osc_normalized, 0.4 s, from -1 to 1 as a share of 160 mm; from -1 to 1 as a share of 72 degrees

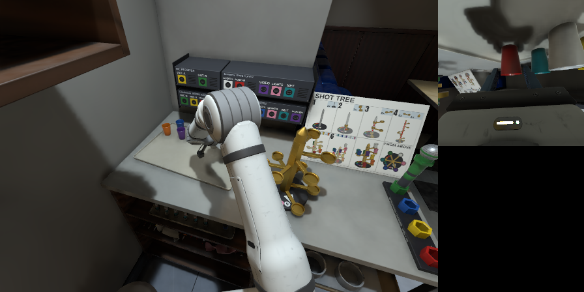R 710 4 59, 42 -70 -57, 86 51 0, 54. Base. Head -6 39. Camera 9 141 621, 77 -8 -63, -11 -99 0

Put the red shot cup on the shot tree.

[0.001, -0.005, -0.007, 0.000, 0.000, 0.000, 0.28, 0.000, 0.000, 0.000, 0.000, 0.000]
